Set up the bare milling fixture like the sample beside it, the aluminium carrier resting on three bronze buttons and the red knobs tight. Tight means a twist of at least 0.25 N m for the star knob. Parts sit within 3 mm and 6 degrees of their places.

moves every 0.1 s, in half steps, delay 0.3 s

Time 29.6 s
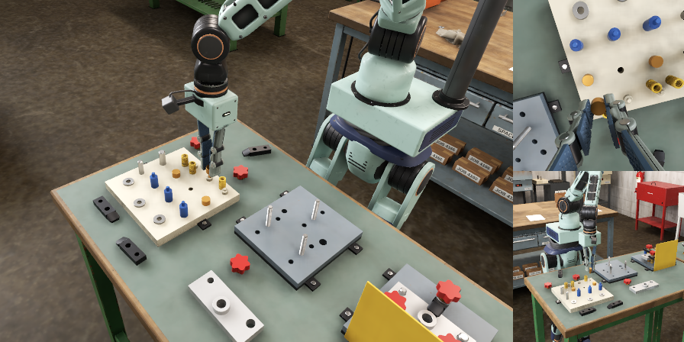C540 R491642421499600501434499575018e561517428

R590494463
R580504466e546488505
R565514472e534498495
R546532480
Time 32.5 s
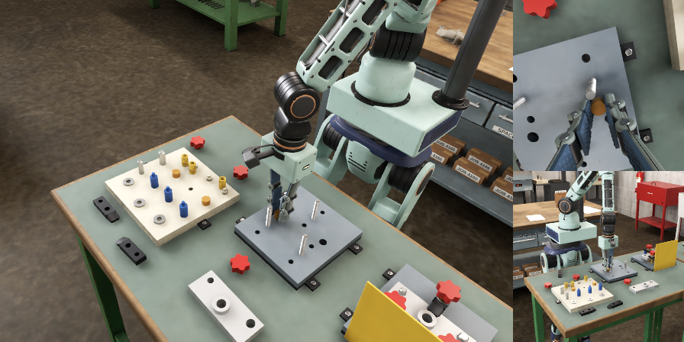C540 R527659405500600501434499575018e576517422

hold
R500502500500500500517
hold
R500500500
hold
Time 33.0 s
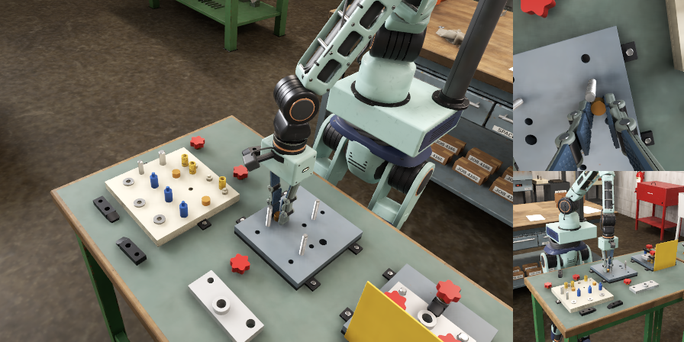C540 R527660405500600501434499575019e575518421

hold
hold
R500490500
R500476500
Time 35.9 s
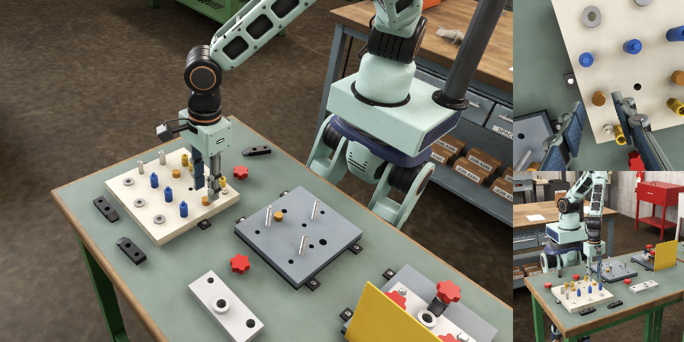C540 R486653416500600501434500575040e553526423

R500530500
R500524500499502502500
R500514500
R500508500500500500500
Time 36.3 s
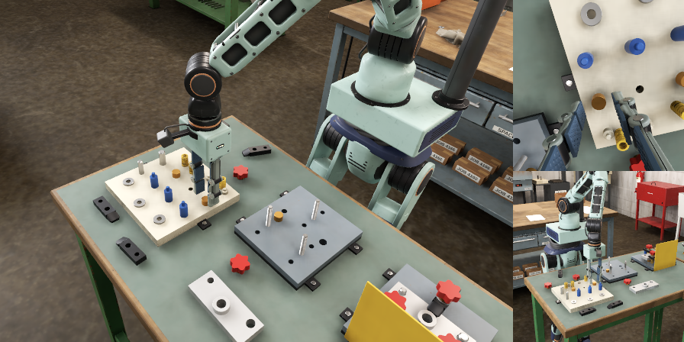C540 R486657416500600501434500575040e552528422

hold
R500500500
R500498500500500500460
hold
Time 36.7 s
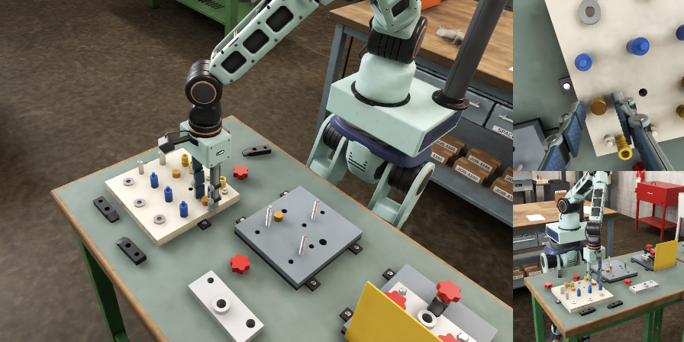C540 R486661416500600501434499575040e550530421

R500500500
hold
hold
hold
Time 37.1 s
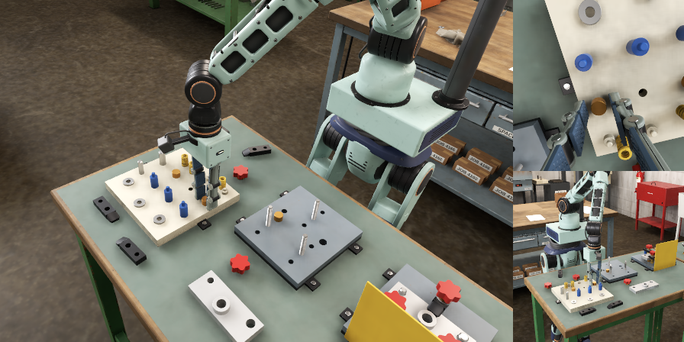C540 R486660416500600501434499575026e550530421

hold
hold
R500490500
R500478500
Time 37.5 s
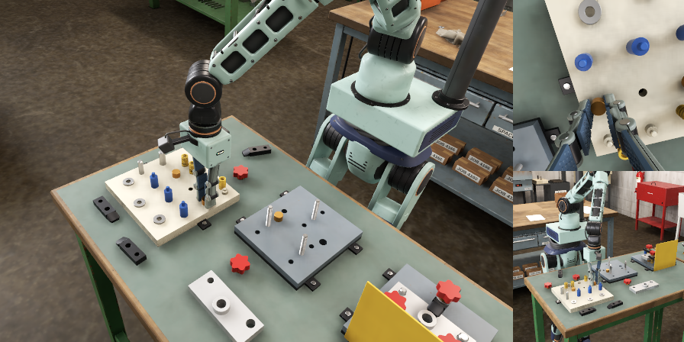C540 R486660416500600501434499575018e550530421

R503462499
R510452498
R533446492
R561446486e563456512
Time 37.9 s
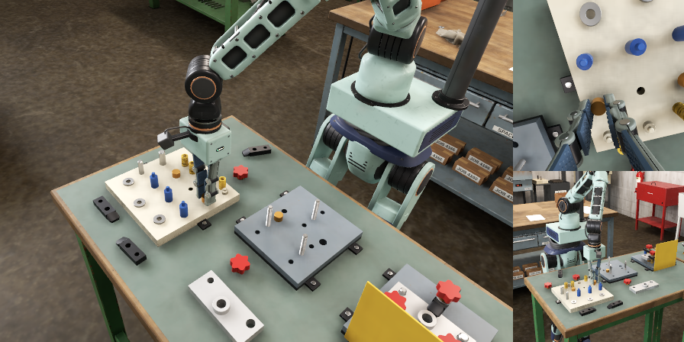C540 R486657416500600501434499575018e551528422

R582452479e577456512
R596460474
R601468472
R600472474
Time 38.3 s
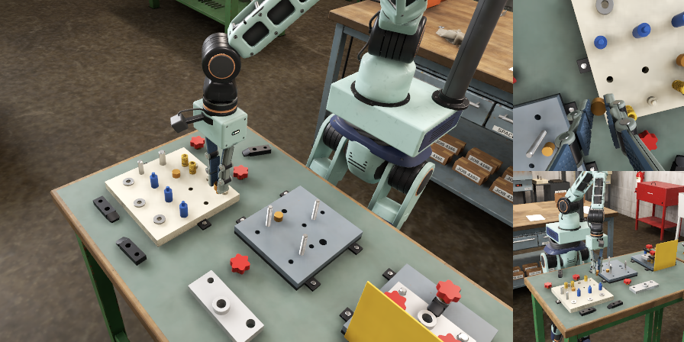C540 R498644413499600500434499575018e565518426

R603478473
R603484473
R596496474501498498500
R583512477e539494506
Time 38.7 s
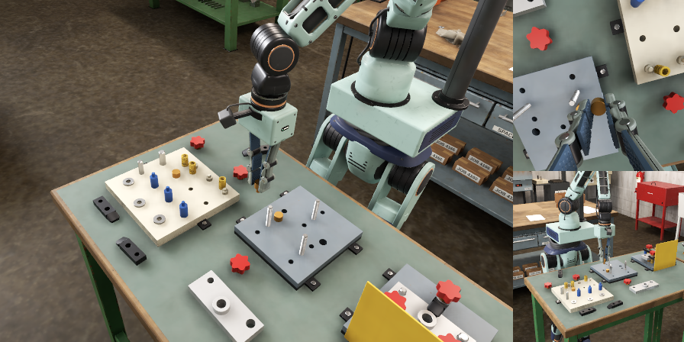C540 R518638408499600500434499575018e578511431

R562534484e523508485
R541550489
R521556495
R507550499
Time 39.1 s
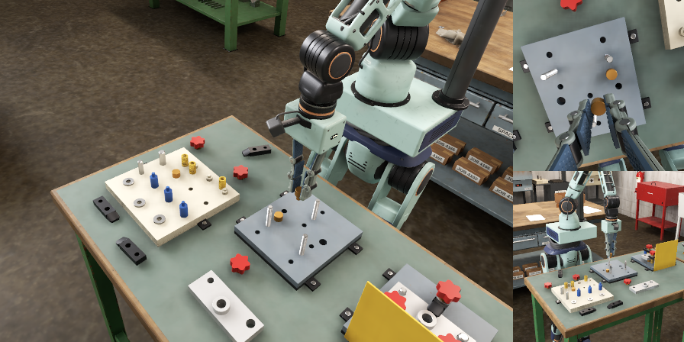C540 R538641402499600501434499575018e590507435

R500534500
R500520500
R500510500
hold
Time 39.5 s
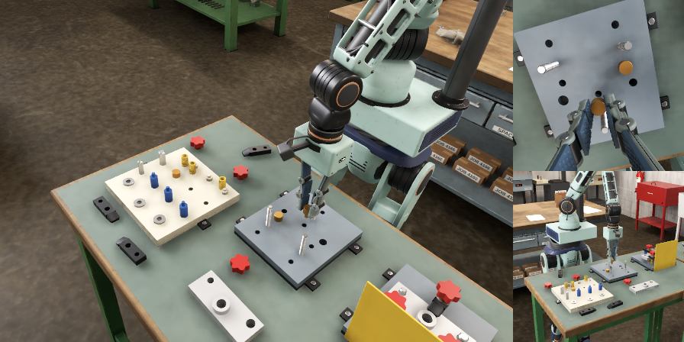C540 R541651401500600501434499575018e588511428

hold
hold
R499506497
R499512497
R498516499
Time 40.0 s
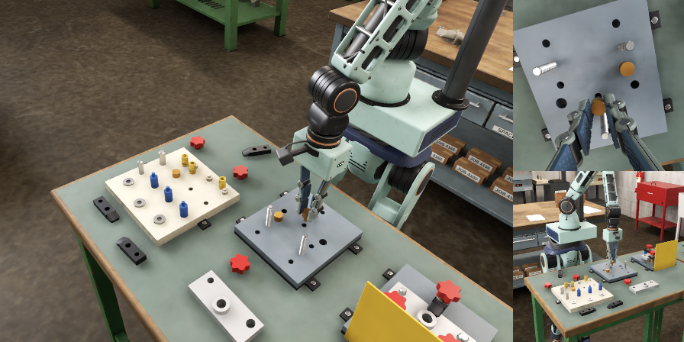C540 R541652401500600501434499575018e587512427

R500514500
R500512500
R500510500
hold
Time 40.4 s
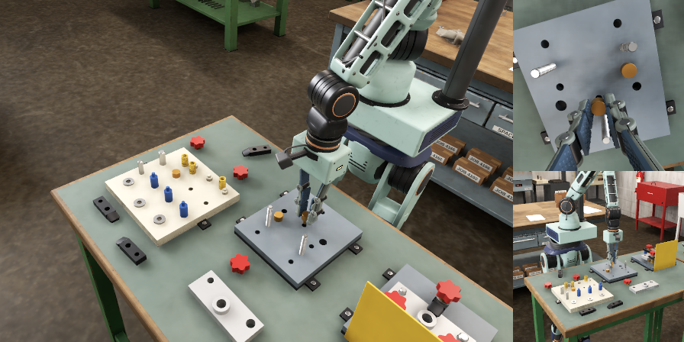C540 R541655401500600501434499575018e586513425

hold
hold
R500506500
R500514500
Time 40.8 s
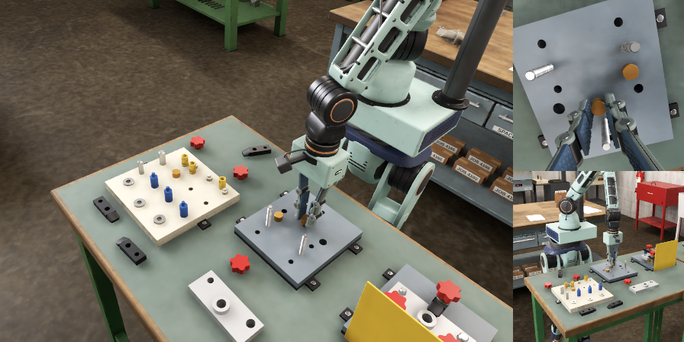C540 R541657401500600501434499575018e585514424

R500514500
R500510500
R500506500
hold
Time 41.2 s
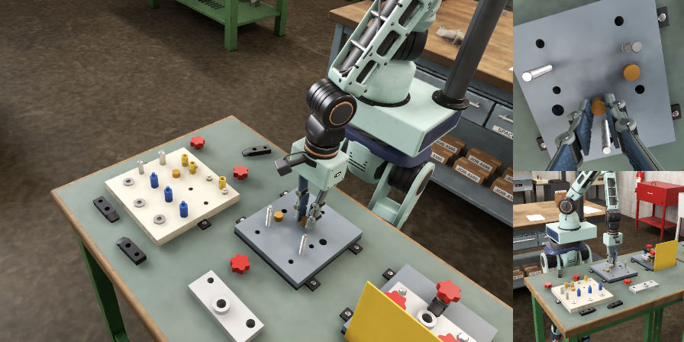C540 R541659401500600501434499575018e584515423

hold
R500500500501500498517
hold
hold
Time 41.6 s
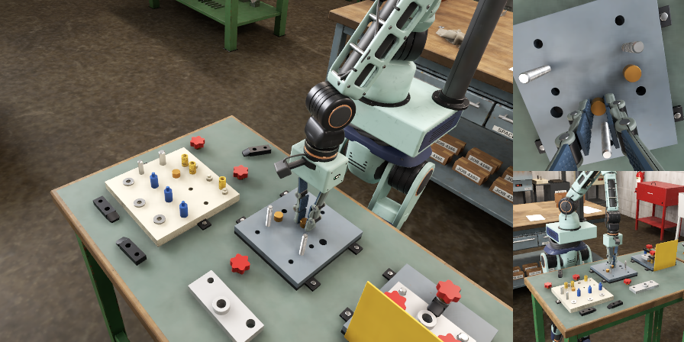C540 R541660401500600501434499575018e584516422

hold
hold
hold
R500492500
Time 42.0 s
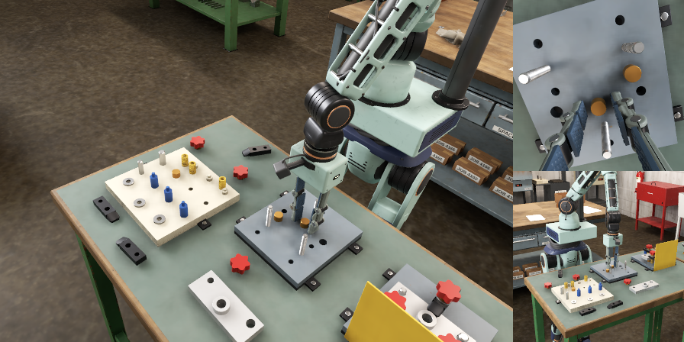C540 R541660401500600501434499575036e584516422

R500478500
R500460500
R499444502500500500504e527474536
R487436507e522472540
R473436513e511474541
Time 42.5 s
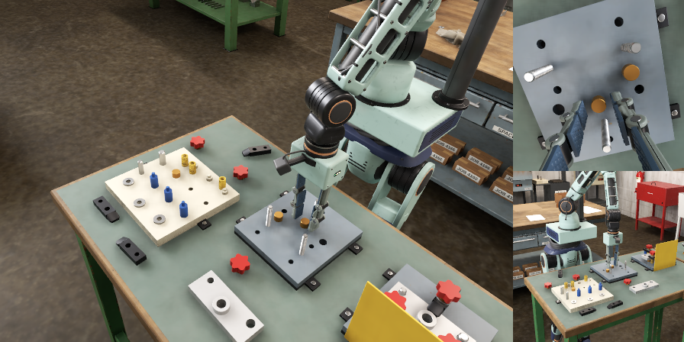C540 R541656401500600501434499575036e585515424

R450448524500500500500e491480531
R432464533
R418482539
R410496545
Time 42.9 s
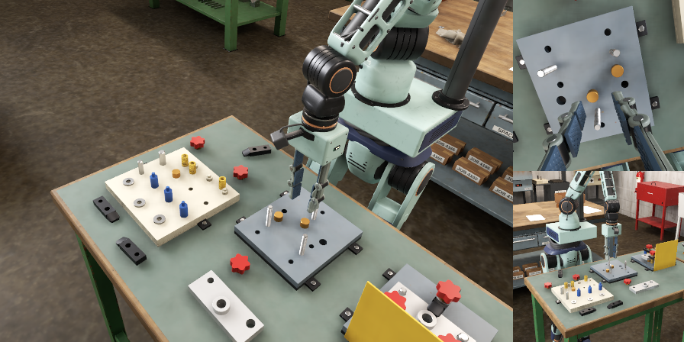C540 R537643403500600500434500575040e588509432

R405506546
R405510546
R408512545e442526482
R410514545
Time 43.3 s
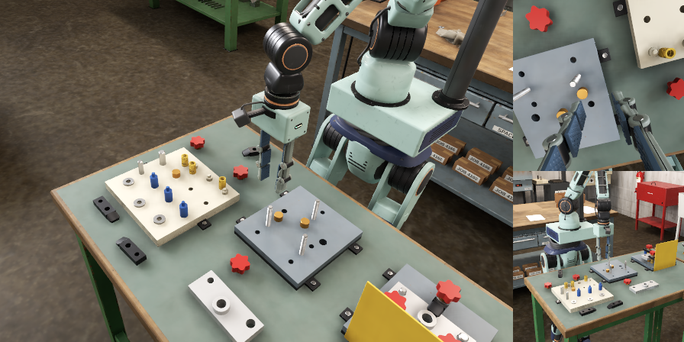C540 R519640412501600501434500575040e580508434

R409514544
R408514545
R410512545
R414512542
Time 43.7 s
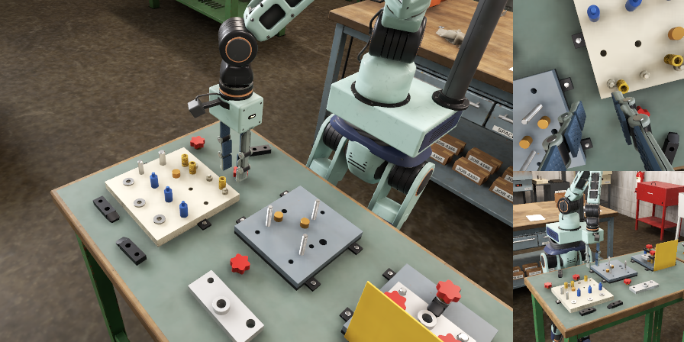C540 R499643422501600501434500575040e566514430

R419512540
R431510535e453530501
R445506529
R458506521501500503500
